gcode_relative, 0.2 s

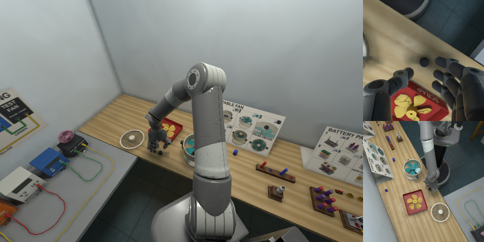R 561 8 86, 0 1 -100, 39 92 1, 42, tips 0 -33 176, 30 32 178, 0 32 178, -30 31 178. Base. Head -27 46. Camera 12 120 891, 62 -31 -72, -45 -89 0

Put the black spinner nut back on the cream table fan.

G91 G1 X0.7 Y0.8 Z-5.3 A0.0 B0.0 C0.0 S42.6
